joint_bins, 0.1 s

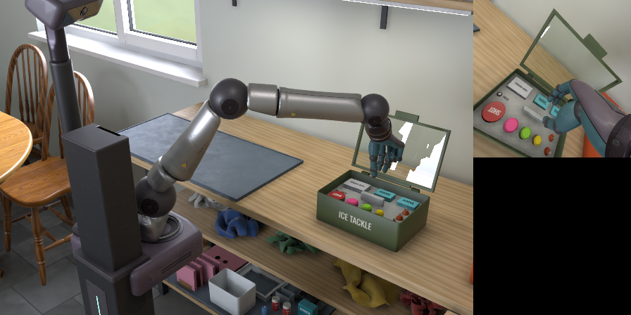R joints 55 37 8 59 23 64 -58, 517 -414 170, -6 -1 -100, 100 3 -6, 32, tips 15 23 124, 23 70 126, 6 71 125, -10 41 63, -21 39 58. Torso joints 598. Base. Camera -730 -1012 879, 67 60 -44, 66 -75 -2

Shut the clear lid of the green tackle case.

130 126 132 121 133 127 125 87 128 128 128 128 128 128 128 128 128 128 128 128 128 128 128 128 128 128 128
